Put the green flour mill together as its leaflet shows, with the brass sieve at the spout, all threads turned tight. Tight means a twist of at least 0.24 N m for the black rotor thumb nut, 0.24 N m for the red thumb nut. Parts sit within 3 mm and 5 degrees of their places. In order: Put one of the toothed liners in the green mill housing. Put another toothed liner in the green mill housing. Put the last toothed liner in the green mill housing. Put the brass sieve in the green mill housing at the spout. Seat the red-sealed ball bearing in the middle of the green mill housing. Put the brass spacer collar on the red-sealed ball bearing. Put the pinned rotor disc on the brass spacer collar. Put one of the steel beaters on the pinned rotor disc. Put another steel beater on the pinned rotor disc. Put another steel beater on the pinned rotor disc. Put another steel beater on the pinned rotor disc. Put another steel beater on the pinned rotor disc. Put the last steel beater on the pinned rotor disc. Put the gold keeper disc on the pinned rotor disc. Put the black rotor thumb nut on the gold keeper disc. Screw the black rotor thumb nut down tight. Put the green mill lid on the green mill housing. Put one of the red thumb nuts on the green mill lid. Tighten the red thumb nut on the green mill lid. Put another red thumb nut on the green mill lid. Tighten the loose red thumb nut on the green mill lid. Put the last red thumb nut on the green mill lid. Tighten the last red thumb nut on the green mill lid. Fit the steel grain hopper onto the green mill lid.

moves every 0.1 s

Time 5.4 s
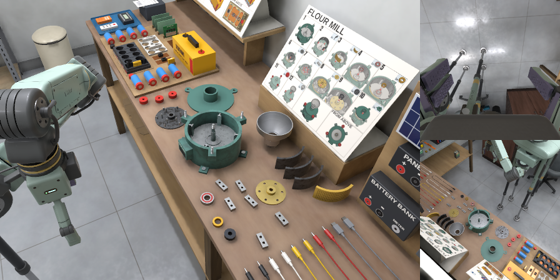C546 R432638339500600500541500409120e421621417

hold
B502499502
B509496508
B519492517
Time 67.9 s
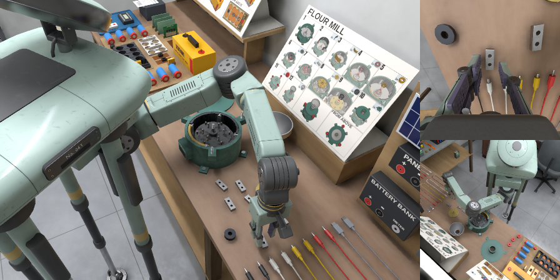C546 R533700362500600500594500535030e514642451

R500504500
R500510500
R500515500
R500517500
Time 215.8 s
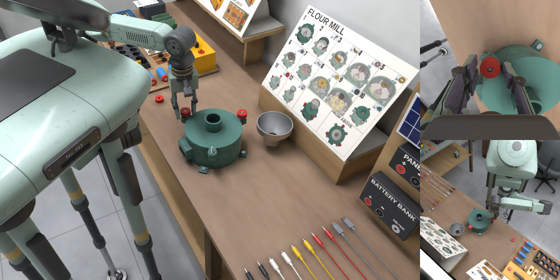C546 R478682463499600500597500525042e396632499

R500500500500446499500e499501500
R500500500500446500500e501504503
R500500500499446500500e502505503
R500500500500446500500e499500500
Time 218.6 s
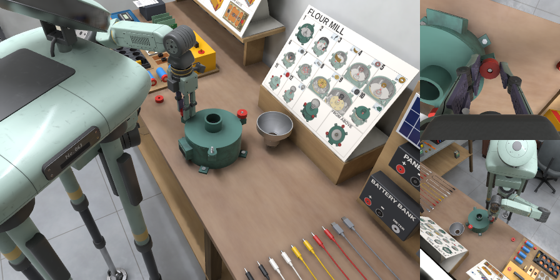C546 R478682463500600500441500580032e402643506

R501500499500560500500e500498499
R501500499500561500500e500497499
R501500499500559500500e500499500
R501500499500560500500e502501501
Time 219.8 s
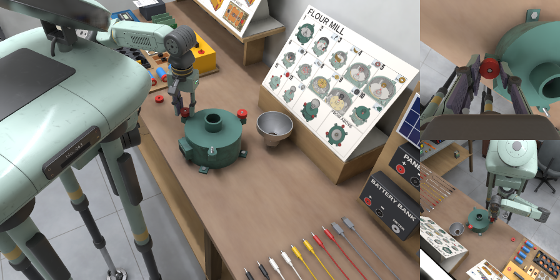C546 R478682463500600500589500454032e402643506

R500500498500561500500e499498499
R499500498500560500500e499499499
R499500498500561500500e500501500
R499500499500560501500e508511506
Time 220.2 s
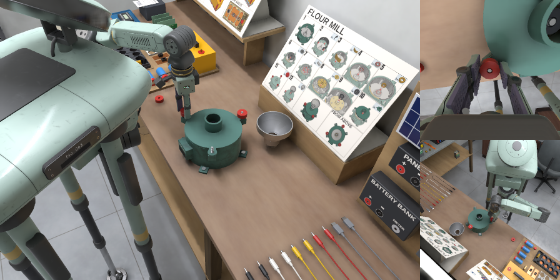C546 R478682463501600500520500402032e402643506

R499500499500557501500
R499500499500536501500e515519510
hold
R499500499500502500500
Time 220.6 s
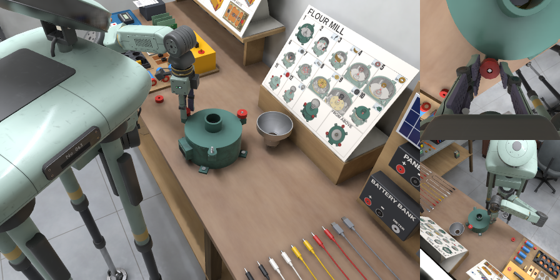C546 R478682463500600500477500403032e406650510

hold
hold
R499500499500500500510
hold
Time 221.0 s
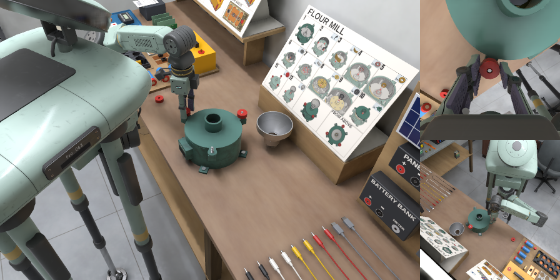C546 R478682463500600500476500403034e406651510

hold
hold
R500500501500496501500
R500499500500476500500
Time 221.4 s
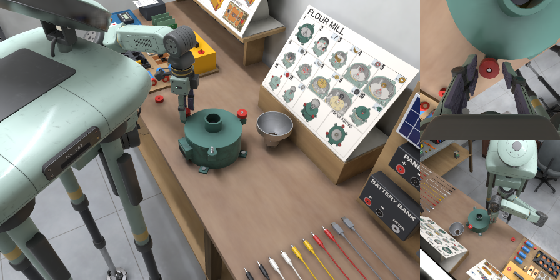C546 R478682463500600500482500402042e406650510

R500499500500456500500e480469484
R500500500500446500500
R500500500500445500500e478462476
R500500500500445499500e484472480
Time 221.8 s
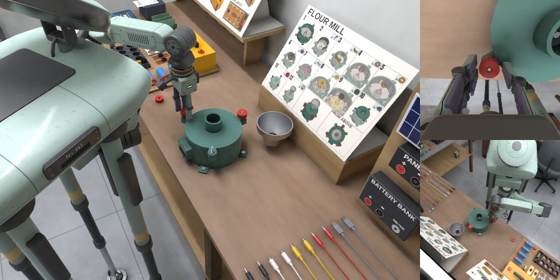C546 R478682463499600501557501418042e398635502

R500500500500444499500e492488491
R500500500499444499500e499501499
R501500500499444500500e499499499
R500500500500443500500e499497498
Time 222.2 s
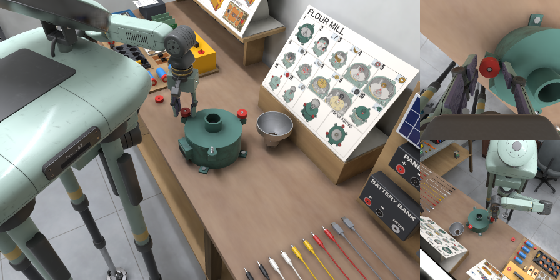C546 R478682463500600500599500488042e396632499

R500500500500444500500e500500500
R500500500500445500500e501503502
R500500500500444500500e500500500
R500499500500444500500e498498499
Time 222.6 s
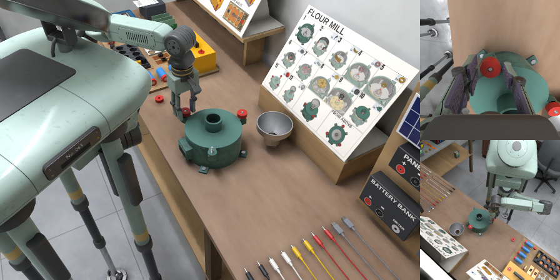C546 R478682463500600500583500556042e396632499

R500500500500445500500e499500500
R500500500500445500500e501503502
R500500500500444500500e501503502
R500500500500445500500e499498499
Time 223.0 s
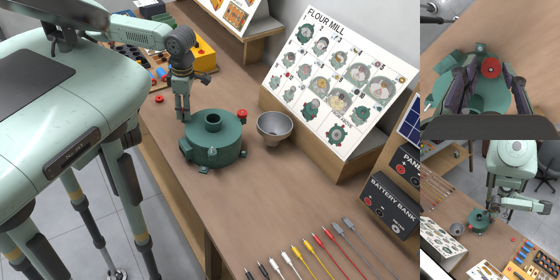C546 R478682463500600500505500600042e396632499

R500500500500444500500e499499499
R500500500500444500500e500502501
R500500500500445500500e501504503
R500500500500445500500e499498499
